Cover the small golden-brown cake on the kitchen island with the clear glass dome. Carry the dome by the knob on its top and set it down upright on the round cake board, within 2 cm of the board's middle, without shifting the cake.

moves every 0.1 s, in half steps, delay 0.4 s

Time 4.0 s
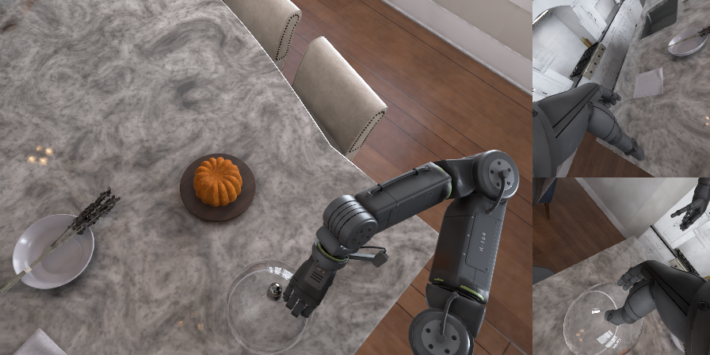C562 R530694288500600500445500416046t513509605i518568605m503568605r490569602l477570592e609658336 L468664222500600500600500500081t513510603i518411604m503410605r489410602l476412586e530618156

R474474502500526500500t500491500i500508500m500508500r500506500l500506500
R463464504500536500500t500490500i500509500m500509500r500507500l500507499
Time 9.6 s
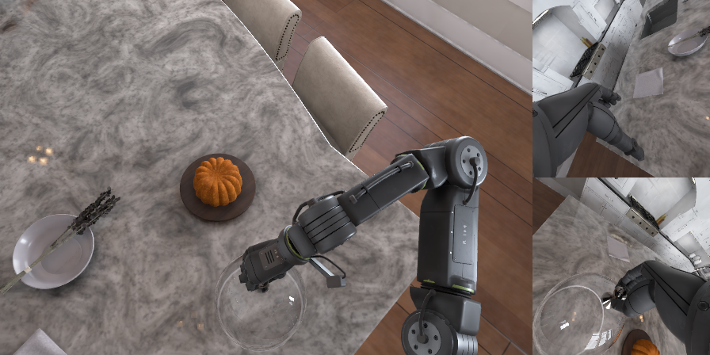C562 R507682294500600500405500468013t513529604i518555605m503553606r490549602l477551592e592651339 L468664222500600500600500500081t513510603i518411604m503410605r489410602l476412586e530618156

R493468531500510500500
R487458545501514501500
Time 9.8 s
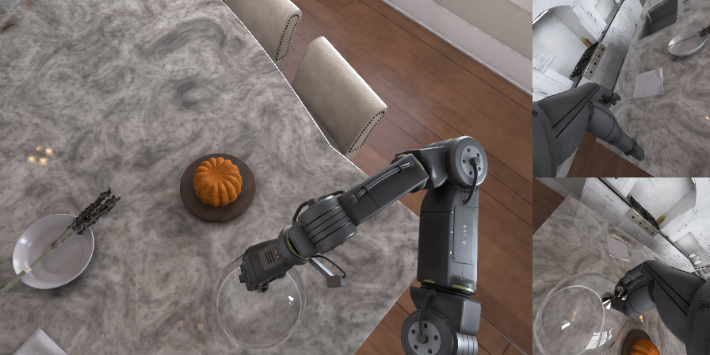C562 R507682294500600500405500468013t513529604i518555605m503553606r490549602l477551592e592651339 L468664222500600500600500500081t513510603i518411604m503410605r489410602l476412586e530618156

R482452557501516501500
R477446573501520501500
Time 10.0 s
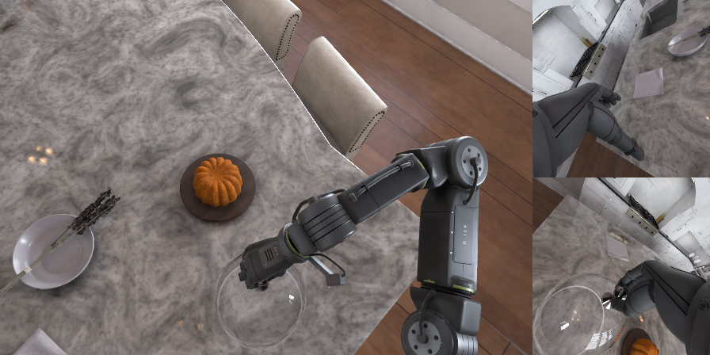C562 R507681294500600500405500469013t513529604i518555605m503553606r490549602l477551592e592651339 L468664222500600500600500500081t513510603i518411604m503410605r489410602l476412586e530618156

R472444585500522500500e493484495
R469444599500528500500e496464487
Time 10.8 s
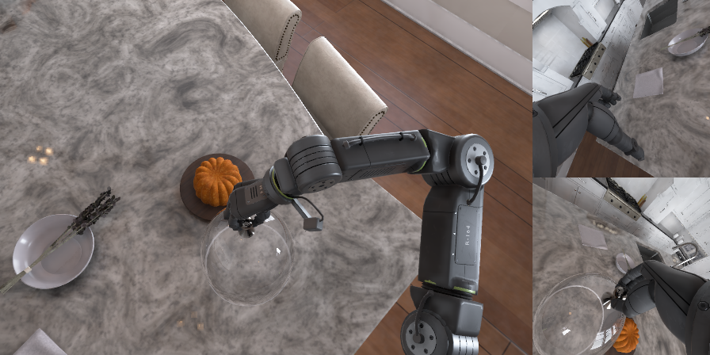C562 R498668319500600499400500491013t513529604i518555605m503553606r490549602l477551592e591646337 L468664223500600500600500500081t513510603i518411604m503410605r489410602l476412586e530618156

R458490631503532503500
R459492627503530503500
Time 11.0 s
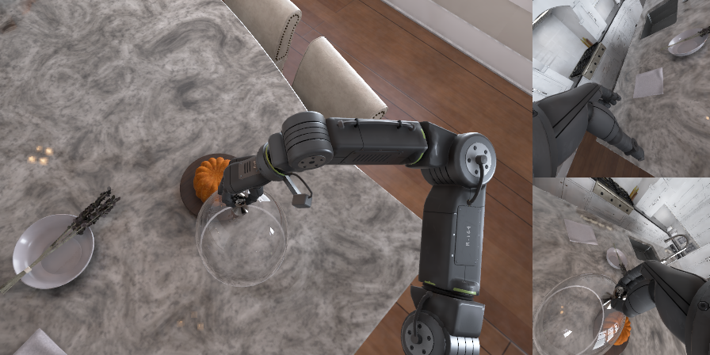C562 R495665329500600499400500498013t513529604i518555605m503553606r490549602l477551592e590643336 L468664222500600500600500500081t513510603i518411604m503410605r489410602l476412586e530618156

R463492619503528503500
R467494606504526502500t501516494i499488496m501492496
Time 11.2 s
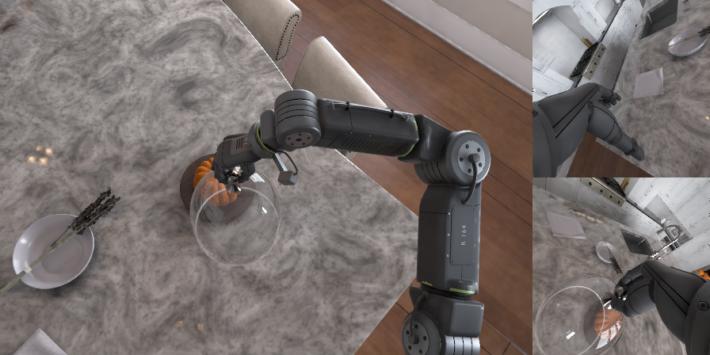C562 R491664339501600499400501507013t513529604i518555605m503553606r490549602l477550592e587642336 L468664222500600500600500500081t513510603i518411604m503410605r489410602l476412586e530618156

R471494592503522500500
R477494575503518500500
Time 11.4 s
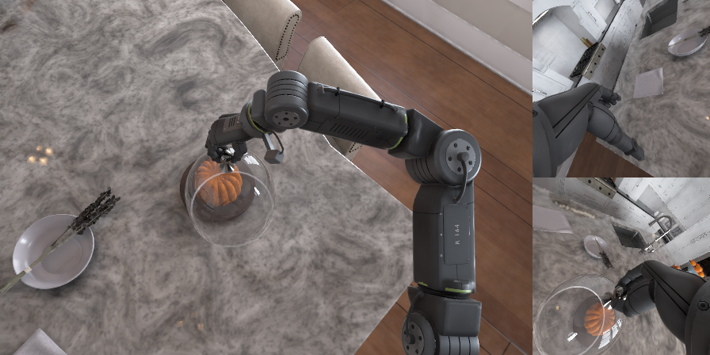C562 R487663350501600499401501516013t513529604i518555605m503553606r490549602l477550592e582641336 L468664223500600500600500500081t513510603i518411604m503410605r489410602l476412586e530618156

R482492560501516501500
R487492542503512503500
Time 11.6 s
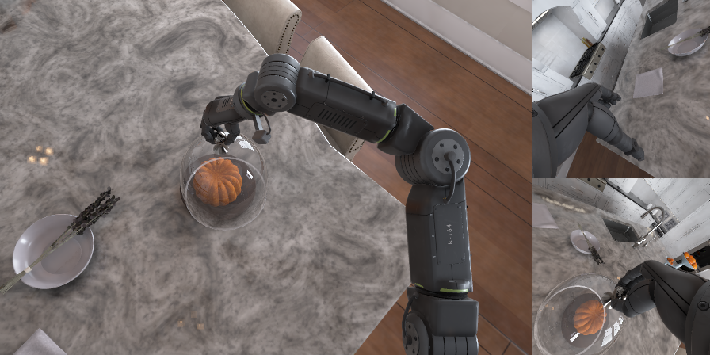C562 R485663358500600499402501522013t513529604i518555605m503553606r490549602l477550592e577640335 L468664223500600500600500500081t513510603i518411604m503410605r489410602l476412586e530617156

R493492528
R497492514
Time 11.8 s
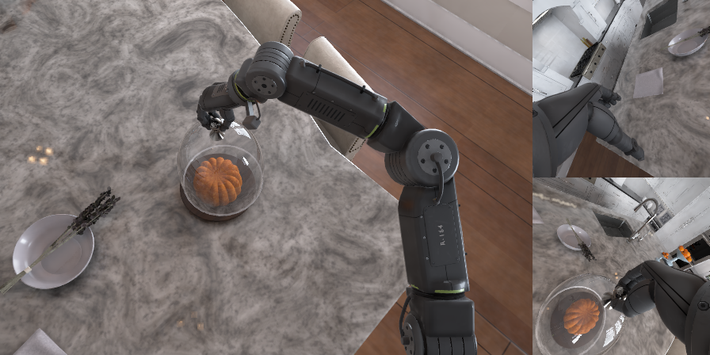C562 R482663368501600499404501529013t513528604i518555605m504553605r490549602l477550592e572639334 L468664223500600500600500500081t513510603i518411604m503410605r489410602l476412586e530617156

R501492504503502500500
hold
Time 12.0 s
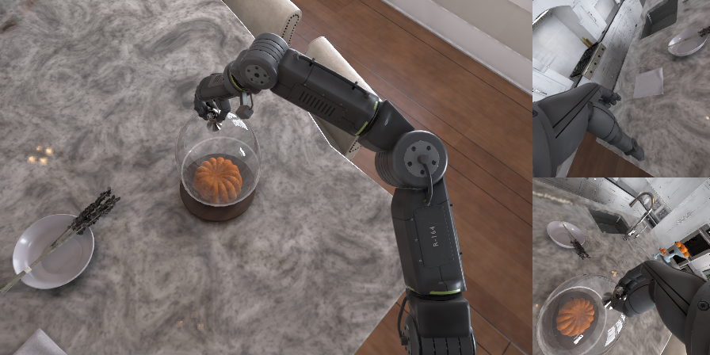C562 R480664373501600499406501533013t513528604i518555605m504553605r490549602l477550592e567639333 L468664223500600500600500500081t513510603i518411604m503410605r489410602l476412586e530617156

hold
hold
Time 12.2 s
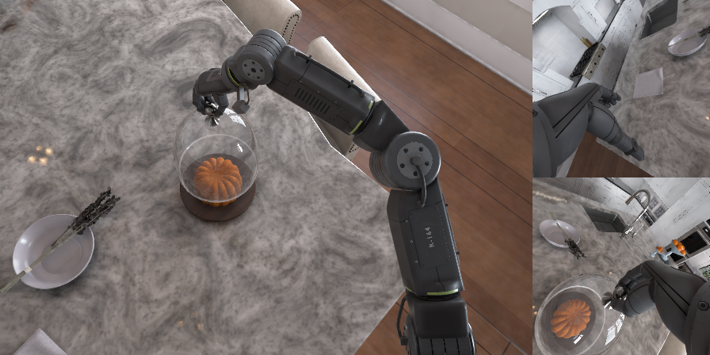C562 R479664376500600499406500535013t513528604i518555605m504553605r490549602l477550592e564639333 L468664223500600500600500500081t513510603i518411604m503410605r489410602l476412586e530617156

hold
hold
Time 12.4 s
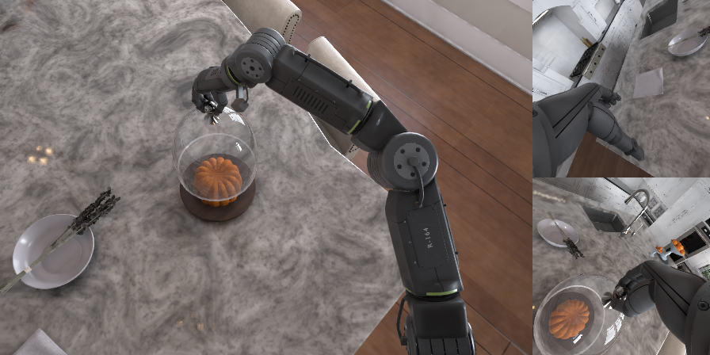C562 R479663376500600500406500535013t513528604i518555605m504553605r490549602l477550592e563639332 L468664222500600500600500500081t513510603i518411604m503410605r489410602l476412586e530617156

R507492493
hold
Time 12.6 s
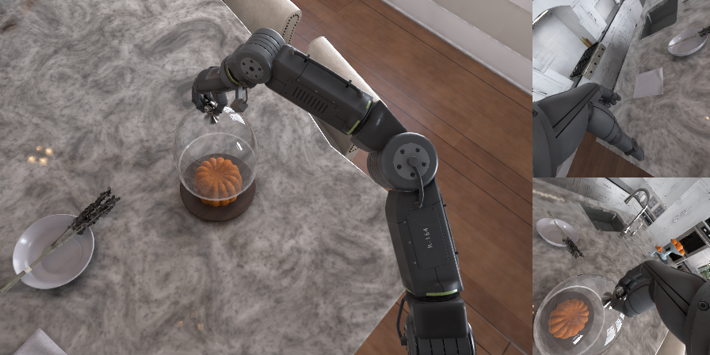C562 R479663377500600500407500536013t513528604i518555605m504553605r490549602l477550592e563639332 L468664222500600500600500500081t513510603i518411604m503410605r489410602l476412586e530617156

hold
hold
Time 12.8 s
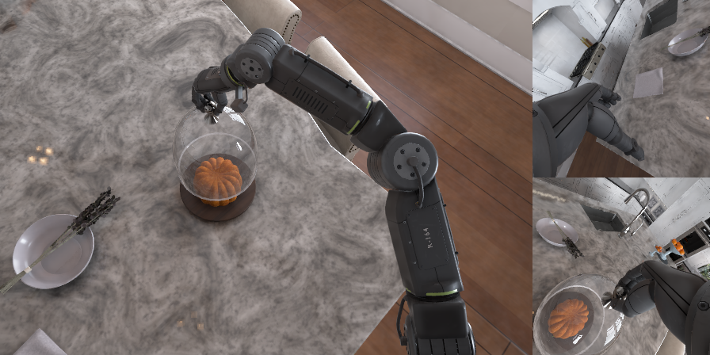C562 R479663377500600500407500536013t513528604i518555605m504553605r490549602l477550592e563639332 L468664222500600500600500500081t513510603i518411604m503410605r489410602l476412586e530617156

R506492495
hold
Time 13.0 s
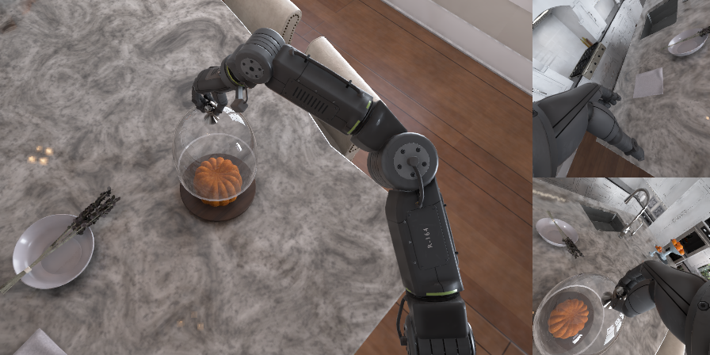C562 R479663376500600500407500536013t513528604i518555605m504553605r490549602l477550592e563639332 L468664222500600500600500500081t513510603i518411604m503410605r489410602l476412586e530617156

hold
R505508493
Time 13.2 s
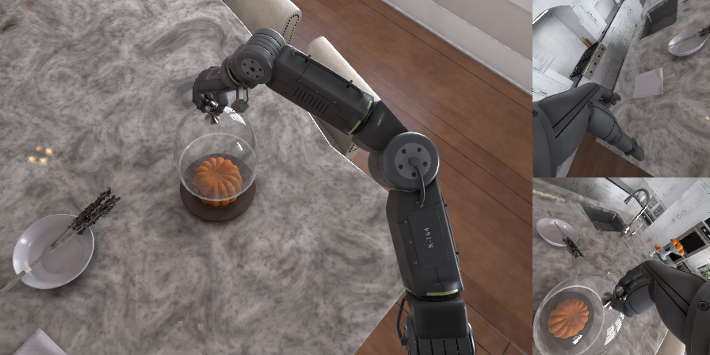C562 R479663376500600500407500536013t513528604i518555605m504553605r490549602l477550592e564639332 L468664222500600500600500500081t513510603i518411604m503410605r489410602l476412586e530617156

R503528492
R503550492
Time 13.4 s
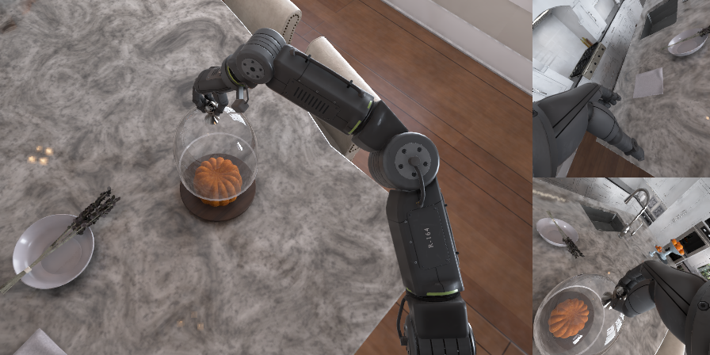C562 R479663376500600500407500536013t513528604i518555605m504553605r490549602l477550592e564639332 L468664223500600500600500500081t513510603i518411604m503410605r489410602l476412586e530617156

R502564493e516526515
R502574493e515528516
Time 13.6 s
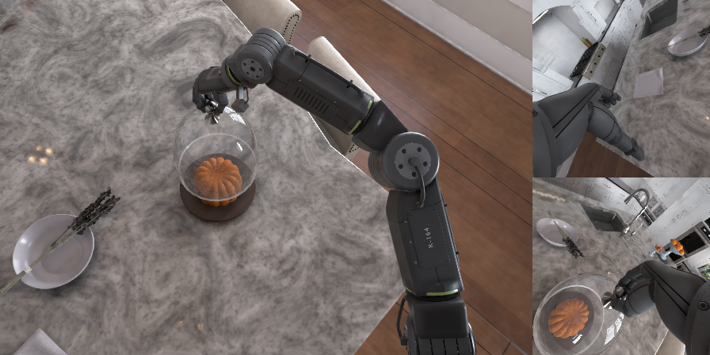C562 R479663376500600500407500536013t513528604i518555605m504553605r490549602l477550592e564639332 L468664223500600500600500500081t513510603i518411604m503410605r489410602l476412586e530617156

R502580493e512530516
R502576490e511530515
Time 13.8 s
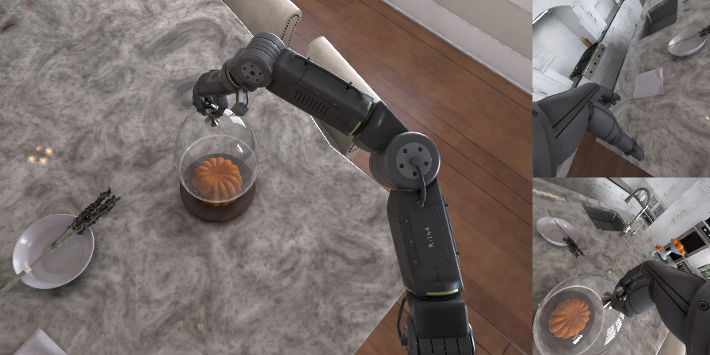C562 R479666376500600500407500536013t513528604i518555605m504553605r490549602l477550592e564639333 L468664222500600500600500500081t513510603i518411604m503410605r489410602l476412586e530617156

R503568492e507528513
R502552493e504526510
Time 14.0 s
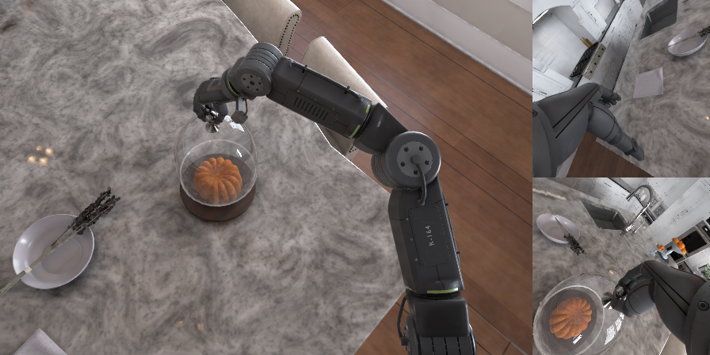C562 R479672376500600500407500536013t513528604i518555605m504553605r490549602l477550592e566642334 L468664223500600500600500500081t513510603i518411604m503410605r489410602l476412586e530617156

R503542494e501520507
R503526494e498514504
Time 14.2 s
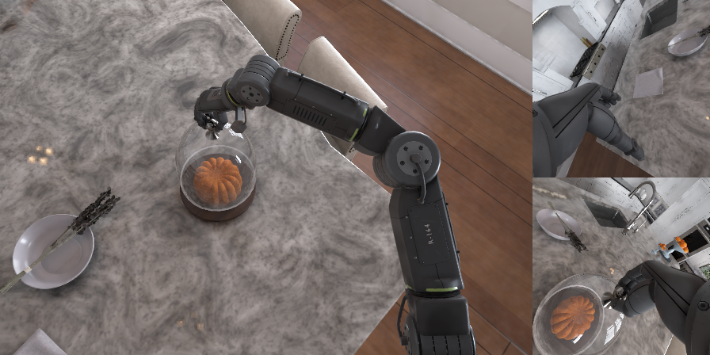C562 R478679376500600500407500536013t513528604i518555605m504553605r490549602l477550592e567644336 L468664223500600500600500500081t513510603i518411604m503410605r489410602l476412586e530617156

R506516495e500510503
Re497502500
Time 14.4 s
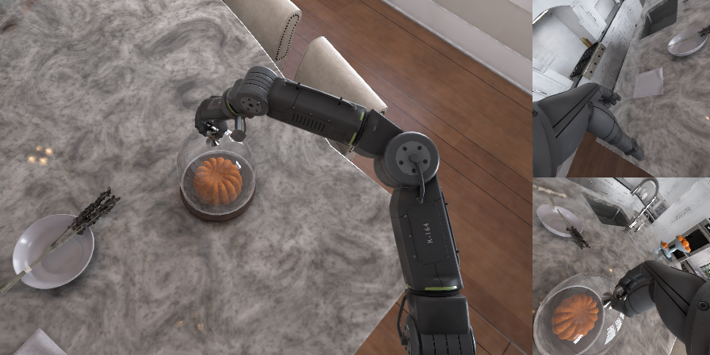C562 R478685375500600500407500536013t513528604i518555605m504553605r490549602l477550592e569646337 L468664223500600500600500500081t513510603i518411604m503410605r489410602l476412586e530618156

hold
R504496496
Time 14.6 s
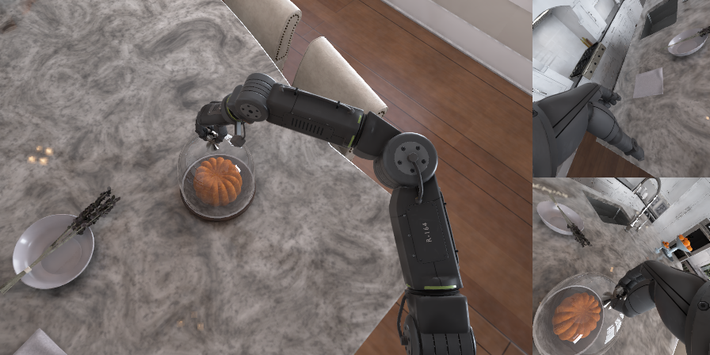C562 R478689375500600500407500536013t513528604i518555605m504553605r490549602l477550592e569648338 L468664223500600500600500500081t513510603i518411604m503410605r489410602l476412586e530617156

hold
hold
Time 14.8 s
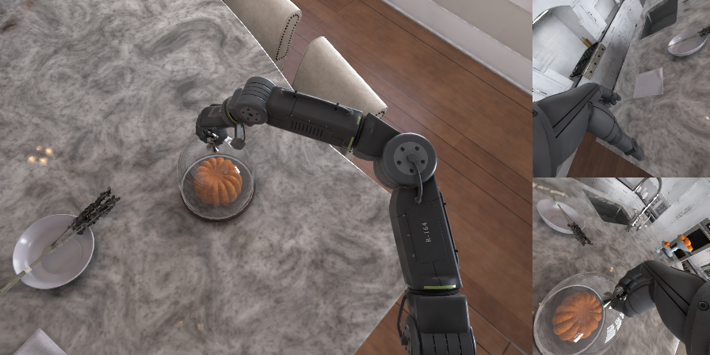C562 R478691375500600500407500536013t513528604i518555605m504553605r490549602l477550592e569649338 L468664222500600500600500500081t513510603i518411604m503410605r489410602l476412586e530618156

R504500496t500508498i500494499m500496499
R504502496t500501500i500500501m500500501
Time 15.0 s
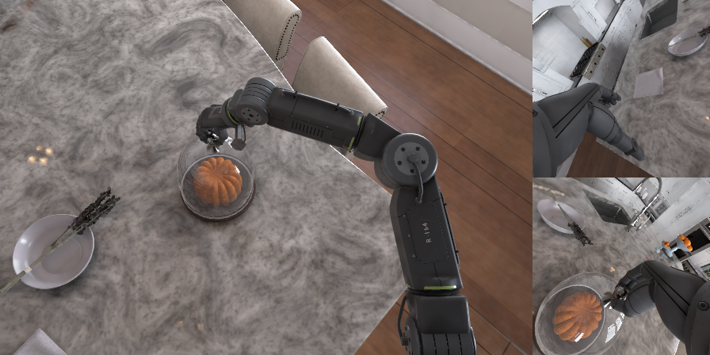C562 R478691375500600500407500536012t513528604i518555605m504553605r490549602l477550592e569649338 L468664222500600500600500500081t513510603i518411604m503410605r489410602l476412586e530618156

Rt500499500i500501500m500501500r500501500l500501500
Rt500498500i500502500m500502500r500502500l500502500
Rt500497500i500502499m500502499r500503500l500503500
Rt500497500i500503500m500503500r500504500l500504500
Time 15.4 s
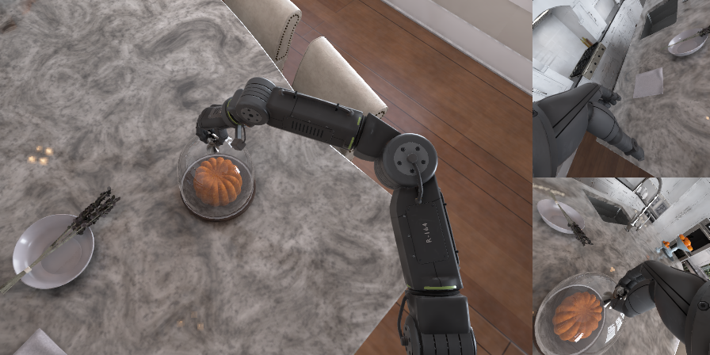C562 R478691375500600500407500536013t513528604i518555605m504553605r490549602l477550592e569649338 L468664222500600500600500500081t513510603i518411604m503410605r489410602l476412586e530618156

Rt500490500i500508500m500508500r500511500l501510500
R503494497t500485500i500513500m500513500r500515500l500513500
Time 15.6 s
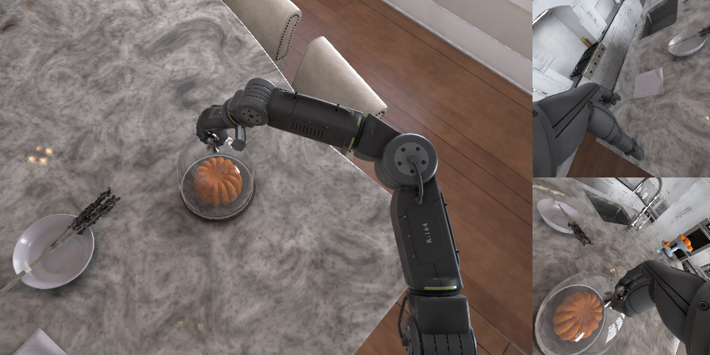C562 R478691375500600500407500536015t513527604i518556606m504554606r490549602l477551592e569649338 L468664222500600500600500500081t513510603i518411604m503410605r489410602l476412586e530618156

R503482497500500503500t500481500i500517500m500517500r500519500l499518500
R504464496501500504500t500480500i500518500m500518500r500521500l500517499
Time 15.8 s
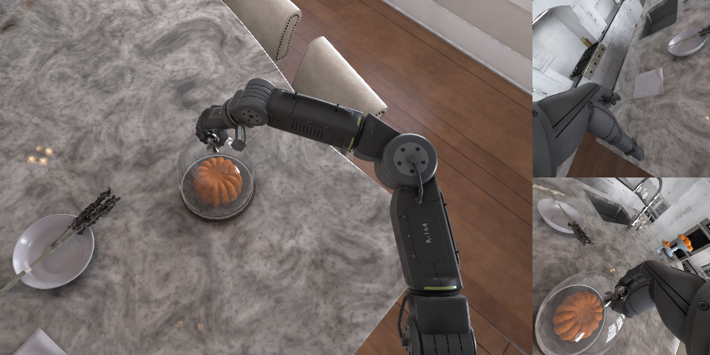C562 R478692375500600500407500536017t513526604i518557605m504555605r490551602l477553592e569649338 L468664222500600500600500500081t513510603i518411604m503410605r489410602l476412586e530618156

R504442496502500509500m500513500r500515500l500513498
R509424492504500510500i500505500r500509499
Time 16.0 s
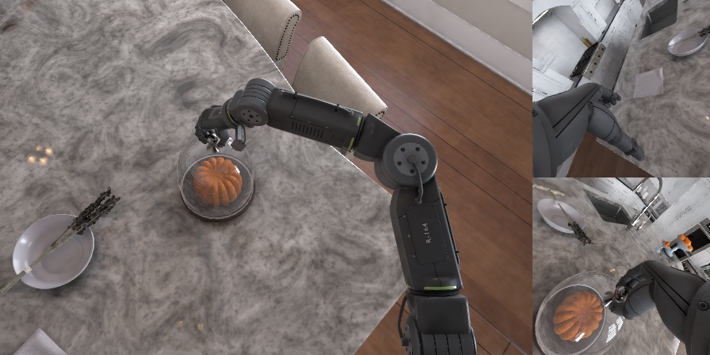C562 R478692375500600500407500536026t513521604i518561605m504559605r490556602l477558592e569649338 L468664222500600500600500500081t513510603i518411604m503410605r489410602l476412586e530618156

R522412480505500512500l500505498
R537410463505500512500e554476497
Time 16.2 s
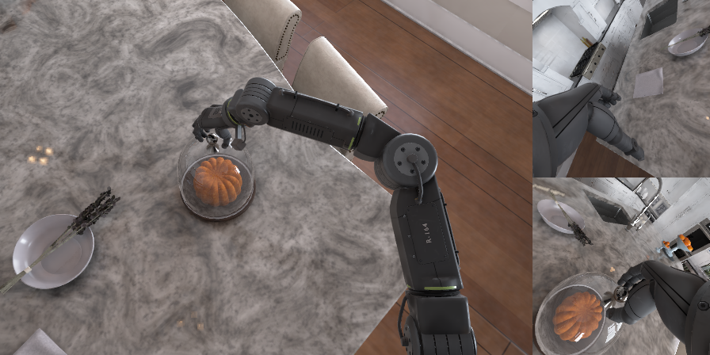C562 R478690375500600500407500536049t513510604i518572605m504570606r490568603l477570592e569649338 L468664222500600500600500500081t513510603i518411604m503410605r489410602l476412586e530618156

R555424444505500514500r500501500e581482499
R568444429505500514500e599484496
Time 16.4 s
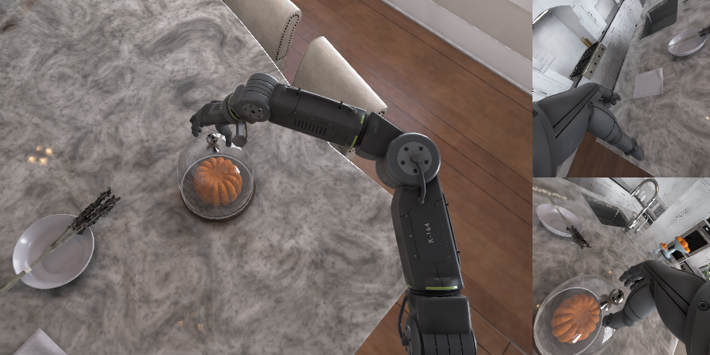C562 R478686375497600501407497536067t513500604i518581606m504579606r490579603l477578591e570648338 L468664222500600500600500500081t513510603i518411604m503410605r489410602l476412586e530618156

R577464421505500514500
R575478422504500513500
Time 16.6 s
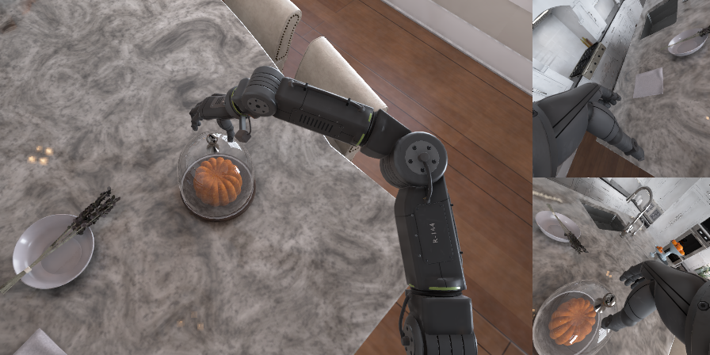C562 R479681375495600502407495536068t513499604i518581606m504580605r490580602l477579590e572647338 L468664222500600500600500500081t513510603i518411604m503410605r489410602l476412586e530618156

R568488432502500509500
R555492444501500507500
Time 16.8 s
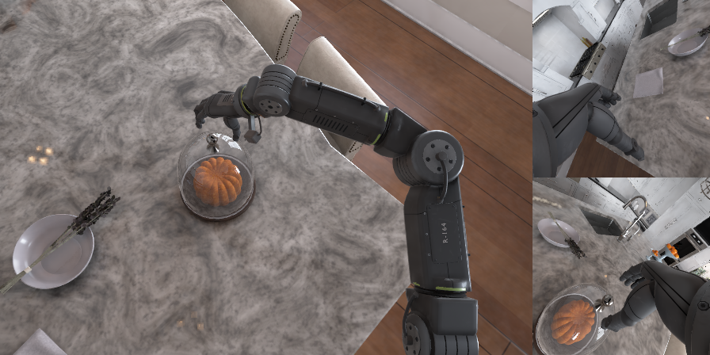C562 R483673370490599504407489536069t513498604i518580606m504580605r490581602l477582589e578645338 L468664222500600500600500500081t513510603i518411604m503410605r489410602l476412586e530618156

R537496463
hold
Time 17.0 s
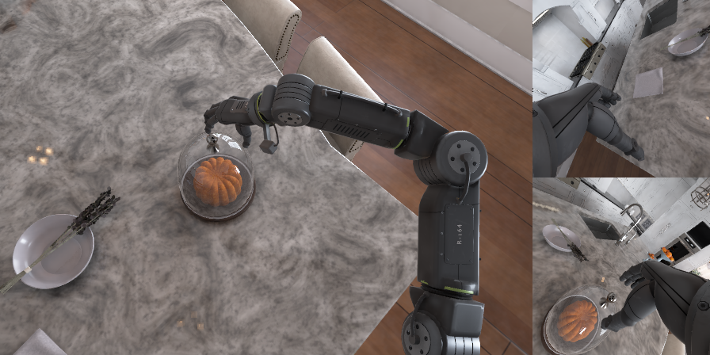C562 R487670365487599506408485535069t513498604i518580606m504580605r490581602l477582589e587644337 L468664222500600500600500500081t513510603i518411604m503410605r489410602l476412586e530617156

hold
hold
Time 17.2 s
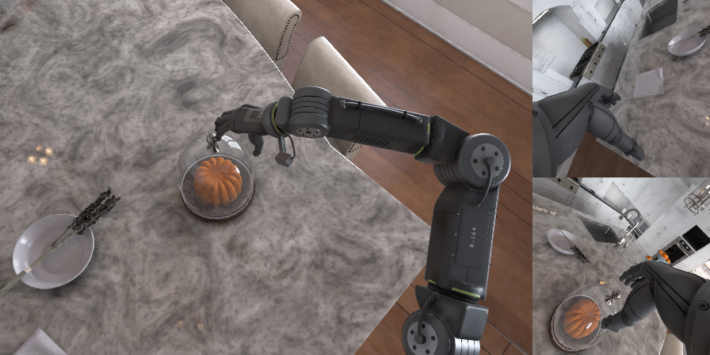C562 R493669360483598507408481535069t513498604i518580606m504580605r490581602l477582589e595642335 L468664222500600500600500500081t513510603i518411604m503410605r489410602l476412586e530618156

hold
hold
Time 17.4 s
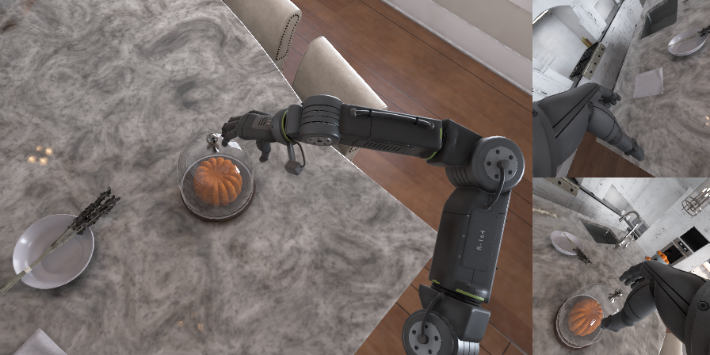C562 R497669356481598508409480535069t513498604i518580606m504580605r490581602l477582589e600641334 L468664222500600500600500500081t513510603i518411604m503410605r489410602l476412586e530618156

hold
hold
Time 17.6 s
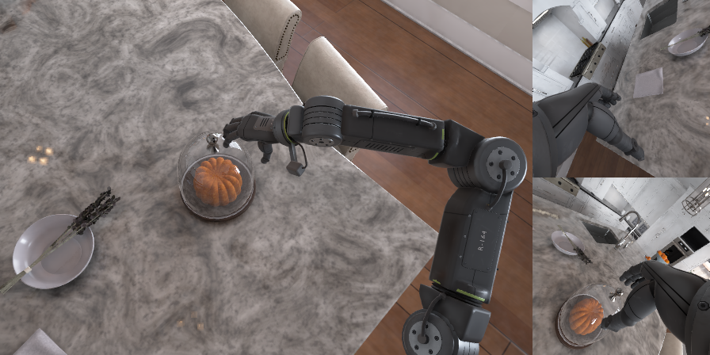C562 R497669355481598508409480535069t513498604i518580606m504580605r490581602l477582589e600641333 L468664222500600500600500500081t513510603i518411604m503410605r489410602l476412586e530618156

hold
hold
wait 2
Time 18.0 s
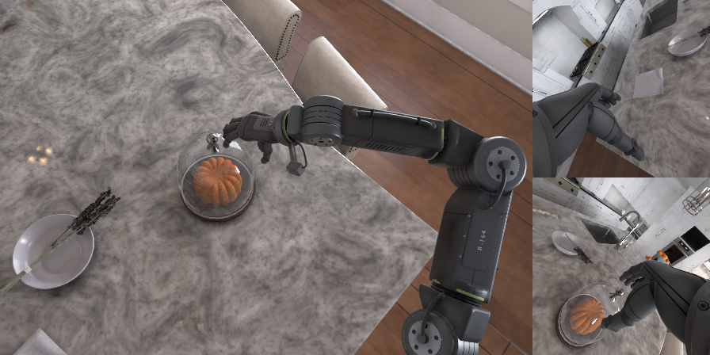C562 R497669355482598507409480535069t513498604i518580606m504580605r490581602l477582589e600641333 L468664222500600500600500500081t513510603i518411604m503410605r489410602l476412586e530618156

hold
hold
R501498499
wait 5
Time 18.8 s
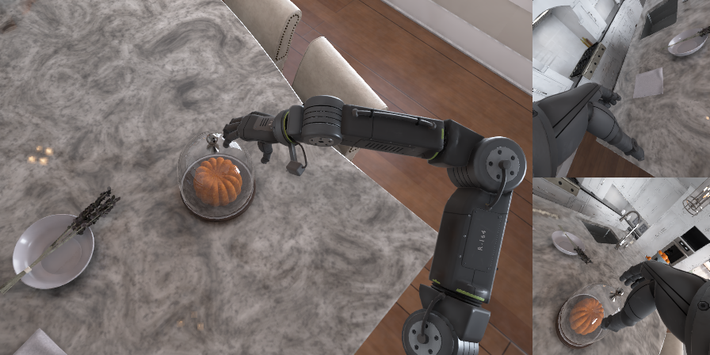C562 R497669355482598507409480535069t513498604i518580606m504580605r490581602l477582589e600641333 L468664222500600500600500500081t513510603i518411604m503410605r489410602l476412586e530618156

hold
hold
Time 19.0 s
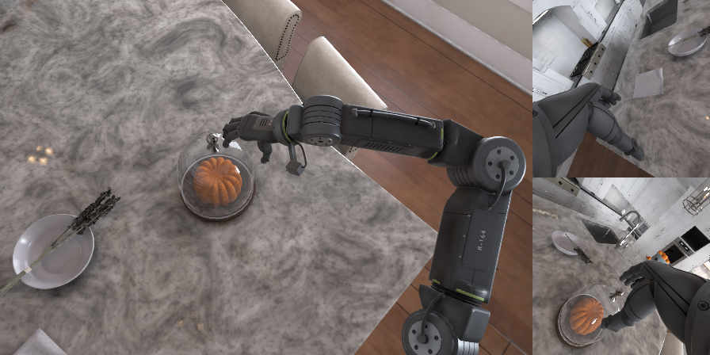C562 R497669355482598507409480535069t513498604i518580606m504580605r490581602l477582589e600641333 L468664222500600500600500500081t513510603i518411604m503410605r489410602l476412586e530618156

hold
hold
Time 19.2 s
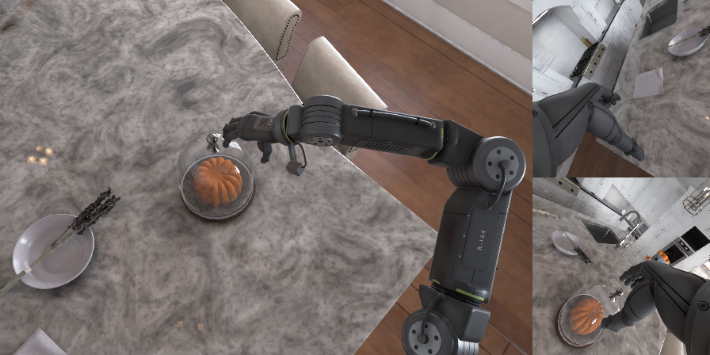C562 R497669355482598507409480535069t513498604i518580606m504580605r490581602l477582589e600641333 L468664222500600500600500500081t513510603i518411604m503410605r489410602l476412586e530618156

hold
hold
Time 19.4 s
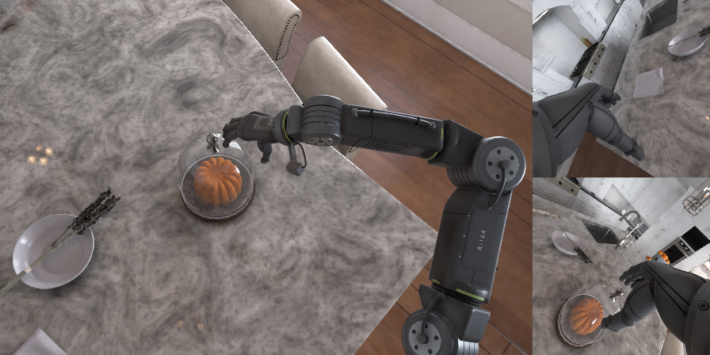C562 R497669355482598507409480535069t513498604i518580606m504580605r490581602l477582589e600641333 L468664222500600500600500500081t513510603i518411604m503410605r489410602l476412586e530618156

done
